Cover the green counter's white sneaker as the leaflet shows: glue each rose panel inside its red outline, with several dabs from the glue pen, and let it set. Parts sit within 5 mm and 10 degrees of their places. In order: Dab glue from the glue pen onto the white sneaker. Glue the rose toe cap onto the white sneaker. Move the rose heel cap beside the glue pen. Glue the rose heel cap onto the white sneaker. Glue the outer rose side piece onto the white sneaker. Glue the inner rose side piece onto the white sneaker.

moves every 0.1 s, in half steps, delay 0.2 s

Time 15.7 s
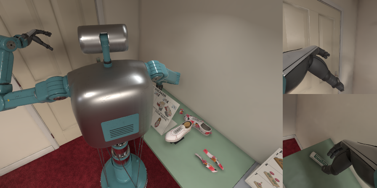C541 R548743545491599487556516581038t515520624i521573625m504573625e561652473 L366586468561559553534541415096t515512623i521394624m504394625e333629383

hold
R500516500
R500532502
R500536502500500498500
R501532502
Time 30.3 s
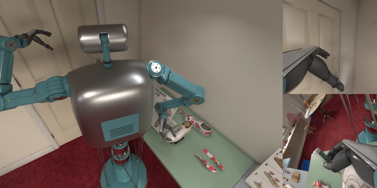C541 R557714391573522435437559449015t515532624i520562625m504562625e586643418 L366586468561559553534541415096t515512623i521394624m504394625e333629383

R531482489504476501500e514476518
R543476486505468503500e518466535
R545474484505464503500e518466545
R545476484505462503500e511474546
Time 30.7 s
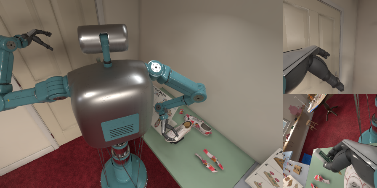C541 R562711389581524446444559442015t515532624i520562625m504562625e587640419 L366586468561559553534541415096t515512623i521394624m504394625e333629383

R543482486506462501500e505486528
R538492489506462501500
R531502491506462501500
R526512494506462499500
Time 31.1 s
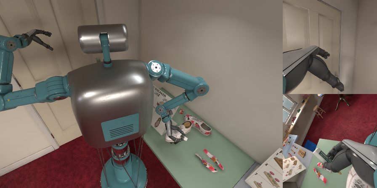C541 R572707387592528472461561431015t515532624i520562625m504562625e590635428 L366586468561559553534541415096t515512623i521394624m504394625e333629383

R521522497505462497500t501524491m500492497
R518530500505462497500
R516532500505462497500
R514530501505466497500
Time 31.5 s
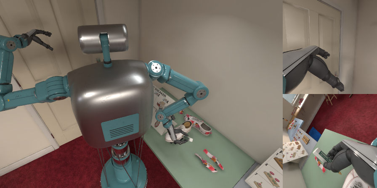C541 R578711387596528500482564426015t515532624i520562625m504562625e588638423 L366586468561559553534541415096t515512623i521394624m504394625e333629383

R507526506504476499500
R500522510502486499500
R498512508500494500500
R499504504
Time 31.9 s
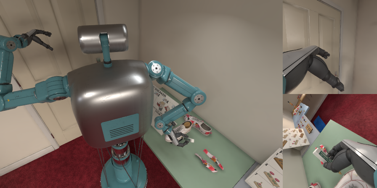C541 R580717389594525522499567426015t515532624i520562625m504562625e585644417 L366586468561559553534541415096t515512623i521394624m504394625e333629383

hold
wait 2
R498500501498498501500
R498502501496496501500
R497504503496496501500
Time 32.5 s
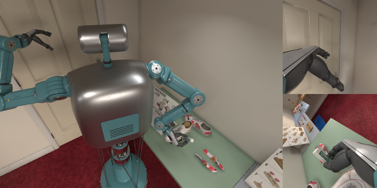C541 R580718390594526523500567426015t515532624i520562625m504562625e584646417 L366586468561559553534541415096t515512623i521394624m504394625e333629383

R497506505496496501500
R494508509496498501500
R493512511
R496508509
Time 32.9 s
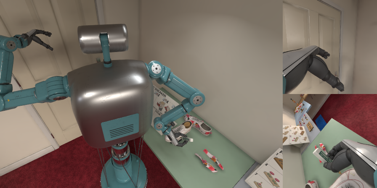C541 R579719391593527525502565424015t515532624i520562625m504562625e584647417 L366586468561559553534541415096t515512623i521394624m504394625e333629383

R500502502
R507492496
R516482492
R531482508
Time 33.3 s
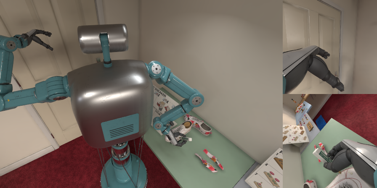C541 R578720392593528525502564423015t514532624i520562625m504562625e583648417 L366586468561559553534541415096t515512623i521394624m504394625e333629383

R539490524
R524504528
R501514523
R493512513
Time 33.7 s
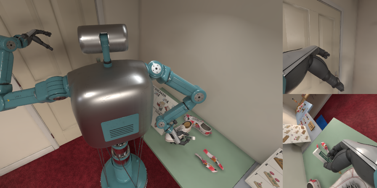C541 R584717394593528525502564423015t514532624i520562625m504562625e586643421 L366586468561559553534541415096t515512623i521394624m504394625e333629383

R499502504
R507494498
R518486494
R532486506
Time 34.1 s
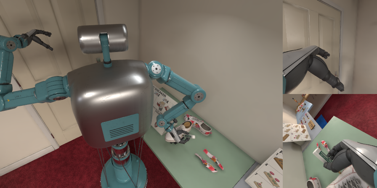C541 R584719397593528525502564423015t515532624i520562625m504562625e586644422 L366586468561559553534541415096t515512623i521394624m504394625e333629383

R539494524
R522506530
R500514525
R492512515
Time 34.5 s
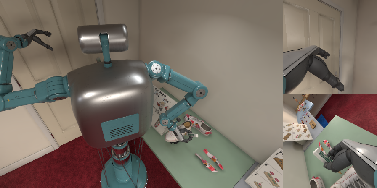C541 R590717399593528525502564423015t514532624i520562625m504562625e588639426 L366586468561559553534541415096t515512623i521394624m504394625e333629383

R497504503
R508492494
R519486490
R534492504
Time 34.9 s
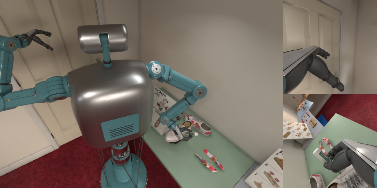C541 R590719402593528525502564423015t514532624i520562625m504563625e588640427 L366586468561559553534541415096t515512623i521394624m504394625e333629383

R540504522
R523514530
R500518527
R492512515
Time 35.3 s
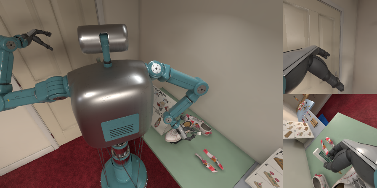C541 R596718403593528525502564423015t514532624i520562625m504562625e590636430 L366586468561559553534541415096t515512623i521394624m504394625e333629383

R498502501
R508492492
R519484488
R534488506
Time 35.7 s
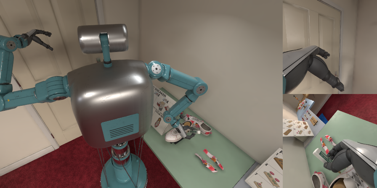C541 R596720406593528525502564423015t514532624i520562625m504563625e589637431 L366586468561559553534541415096t515512623i521394624m504394625e333629383

R539498524
R523510530
R500516527
R490512514
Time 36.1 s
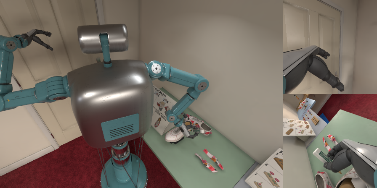C541 R603718407593528525502564423015t514532624i520562625m504563625e590632434 L366586468561559553534541415096t515512623i521394624m504394625e333629383

hold
R504494493
R510486484
R513484482
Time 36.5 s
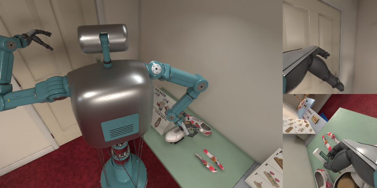C541 R602720411593528525502564423015t514532624i520562625m504563625e590634435 L366586468561559553534541415096t515512623i521394624m504394625e333629383

R510486484
R506492491t504524491m500491496
R503496497
hold
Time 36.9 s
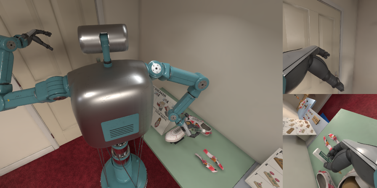C541 R604717408593528525502564423015t514532624i520562625m504563625e591631435 L366586468561559553534541415096t515512623i521394624m504394625e333629383

hold
R508500502500492500500
R518498502500484500500
R531494501500474500500
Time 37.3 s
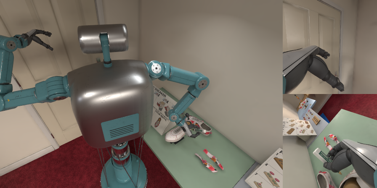C541 R605717407593528526502564423015t515532624i520562625m504562625e591631435 L366586468561559553534541415096t515512623i521394624m504394625e333629383

R540494504500468498500
R544494505500462498500
R546492505500460500500
R548492506498460500500
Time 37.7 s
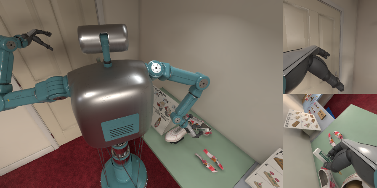C541 R611716408587527541515564425015t515532624i520562625m504562625e591630434 L366586468561559553534541415096t515512623i521394624m504394625e333629383

R548492506498462500500
R548492506500462500500
R548492506500462500500
R548492506500462498500
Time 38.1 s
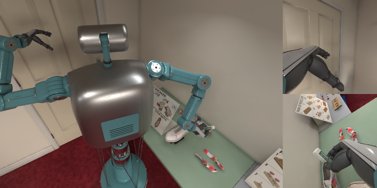C541 R620715411572527564537563432015t515532624i520562625m504562625e592629432 L366586468561559553534541415096t515512623i521394624m504394625e333629383

R546492507500460498500t502524491
R541494510500460500500
R535494515500462500500e497510487
R526494519498462500500
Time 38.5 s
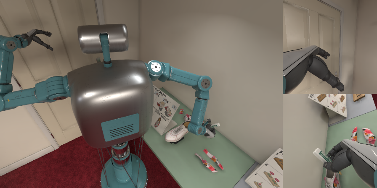C541 R630713413550526582556563446015t515532624i520562625m504562625e592629428 L366586468561559553534541415096t515512623i521394624m504394625e333629383

R516498527498462500500
R505498530500462500500
R497500536500462500500
R486502542500462500500
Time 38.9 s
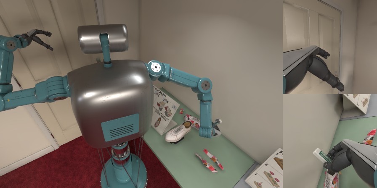C541 R635712417524527593569563464015t515532624i520562625m504562625e591631425 L366586468561559553534541415096t515512623i521394624m504394625e333629383

R476502548500460500500
R469502552500460500500
R466502554498462500500
R467504552498462501500
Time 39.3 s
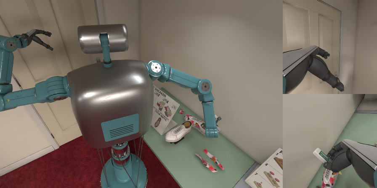C541 R631712427496527596576563485015t515532624i520562625m503562625e591633424 L366586468561559553534541415096t515512623i521394624m504394625e333629383

R468504548500466502500
R471510528500478500500
R475514508500488500500
R484510498
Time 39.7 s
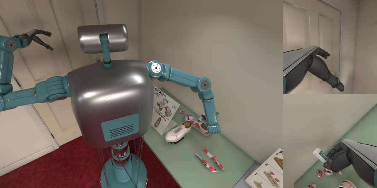C541 R623713437470528591577564506015t515532624i520562625m503562625e591632428 L366586468561559553534541415096t515512623i521394624m504394625e333629383

hold
hold
Rt501524491
hold
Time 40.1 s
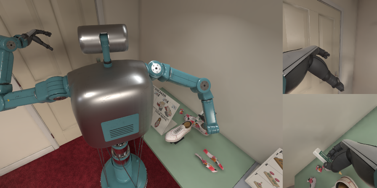C541 R619715438465528590577564510015t515532624i520562625m503562625e591633428 L366586468561559553534541415096t515512623i521394624m504394625e333629383

hold
R493506496500500498500
R485514492503502497500
R480518489
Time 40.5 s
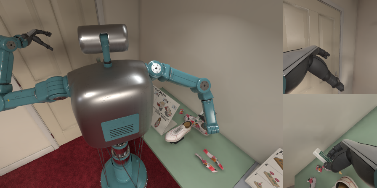C541 R619715438465528590577563510015t514532624i520562625m503562625e591633428 L366586468561559553534541415096t515512623i521394624m504394625e333629383

R480516491
R485510494
R496502499
R515488508
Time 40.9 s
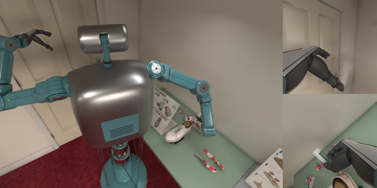C541 R615719436467527590578562510015t514532624i520562625m503562625e590636425 L366586468561559553534541415096t515512623i521394624m504394625e333629383

R525480516
R517492525
R500508525
R483518510
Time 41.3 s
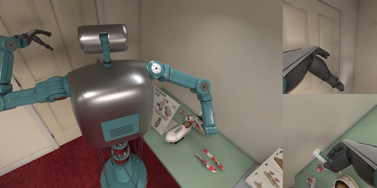C541 R618717439466527590578562510015t514532624i520562625m503562625e590634427 L366586468561559553534541415096t515512623i521394624m504394625e333629383

R475522492
R482516489
R495504497
R512488509
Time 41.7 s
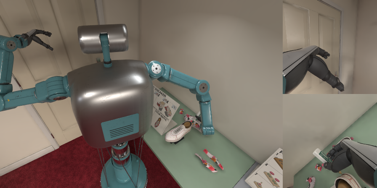C541 R614720440467527590577562510015t514532624i520562625m503562625e590636427 L366586468561559553534541415096t515512623i521394624m504394625e333629383

R520478517
R509478523
R491486520
R480502505
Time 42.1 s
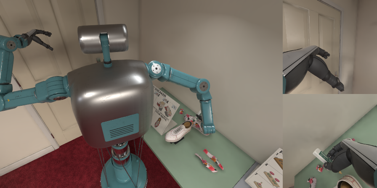C541 R617718442466527590578562510015t514532624i520562625m503562625e590634428 L366586468561559553534541415096t515512623i521394624m504394625e333629383

R476516488
R482514487
R495504497
R510490511
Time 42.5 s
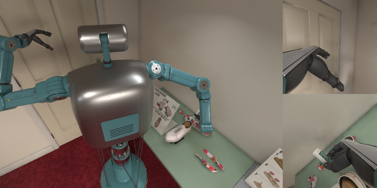C541 R612719442467527590577562510015t514532624i520562625m503562625e591633430 L366586468561559553534541415096t515512623i521394624m504394625e333629383

R518484519
R505492522
R484504517
R475516500
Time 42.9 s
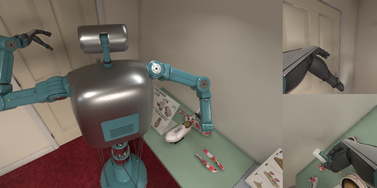C541 R614717445466527590578562510015t514532624i520562625m503562625e591632431 L366586468561559553534541415096t515512623i521394624m504394625e333629383

R475522484
R483516484
R495504495
R508492510
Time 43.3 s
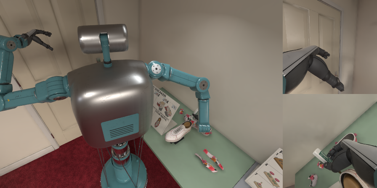C541 R609720444467527590577562510015t514532624i520562625m503562625e590633431 L366586468561559553534541415096t515512623i521394624m504394625e333629383

R518482519
R520480521
R517482516
R510488509
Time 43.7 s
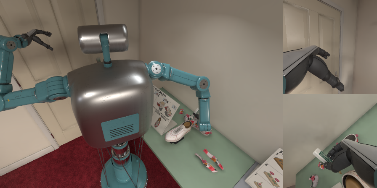C541 R612718446466527590578562510015t514532624i520562625m503562625e591632432 L366586468561559553534541415096t515512623i521394624m504394625e333629383

R503496503
hold
hold
R501492506498492500500
R501482515496484499500
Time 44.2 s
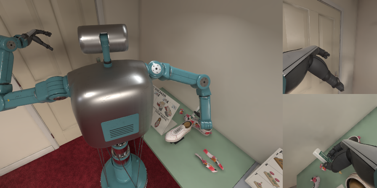C541 R613716448466527590577562510015t514532624i520562625m503562625e591630434 L366586468561559553534541415096t515512623i521394624m504394625e333629383

R501472523494476499500
R499468529492468498500
R497468530492464498500
R489476528492462500500
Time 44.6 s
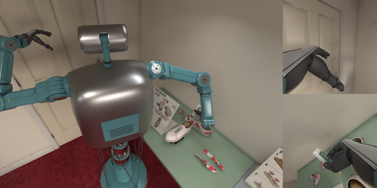C541 R613713451457530585576562517015t514532624i520562625m503562625e592627437 L366586468561559553534541415096t515512623i521394624m504394625e333629383

R472496522495460503500
R455518516499462506500
R443534507500464508500
R440542502500468510500
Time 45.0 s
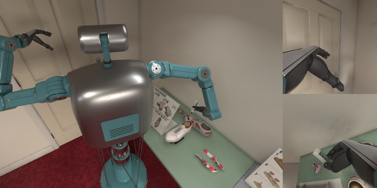C541 R609709456435534569569564534015t514532624i520562625m503562625e592622442 L366586468561559553534541415096t515512623i521394624m504394625e333629383

R457538492499478506500
R477528484499488504500
R491514487
hold
